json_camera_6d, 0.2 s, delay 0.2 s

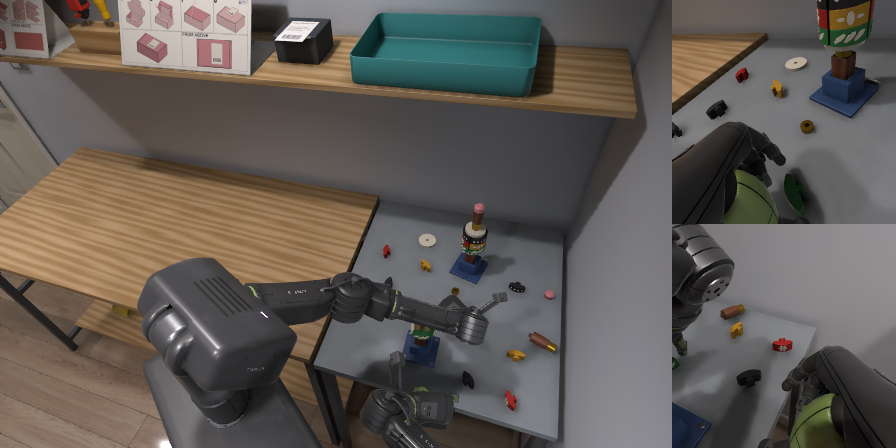R 234 396 1027, 23 16 96, 96 11 -24, 36, tips 15 12 125, 15 82 126, 6 43 74, -10 41 66, -22 39 59. L 349 258 1218, 42 48 77, 50 59 -64, 39, tips 15 -10 124, 15 -84 126, 6 -44 74, -10 -40 66, -22 -39 60. Base. Camera 1889, -11 -69 -72
{"right": {"position": [0.234, 0.396, 1.027], "rotation": [0.143, -0.981, 0.130, 0.964, 0.108, -0.244], "gripper": 0.036, "thumb": [0.015, 0.012, 0.125], "index": [0.015, 0.082, 0.126], "middle": [0.006, 0.043, 0.074], "ring": [-0.010, 0.041, 0.066], "little": [-0.022, 0.039, 0.059]}, "left": {"position": [0.349, 0.258, 1.218], "rotation": [0.759, -0.652, -0.008, 0.499, 0.589, -0.635], "gripper": 0.039, "thumb": [0.015, -0.010, 0.124], "index": [0.015, -0.084, 0.126], "middle": [0.006, -0.044, 0.074], "ring": [-0.010, -0.040, 0.066], "little": [-0.022, -0.039, 0.060]}, "base": [0.000, 0.000, 0.000]}

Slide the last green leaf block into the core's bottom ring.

{"right": {"position": [0.234, 0.396, 1.027], "rotation": [0.143, -0.981, 0.131, 0.964, 0.108, -0.245], "gripper": 0.036, "thumb": [0.015, 0.012, 0.125], "index": [0.015, 0.083, 0.126], "middle": [0.006, 0.043, 0.074], "ring": [-0.010, 0.041, 0.066], "little": [-0.021, 0.039, 0.059]}, "left": {"position": [0.350, 0.262, 1.224], "rotation": [0.752, -0.659, -0.006, 0.505, 0.582, -0.637], "gripper": 0.036, "thumb": [0.015, -0.013, 0.124], "index": [0.015, -0.084, 0.126], "middle": [0.006, -0.044, 0.073], "ring": [-0.010, -0.041, 0.065], "little": [-0.022, -0.039, 0.059]}, "base": [0.000, 0.000, 0.000]}
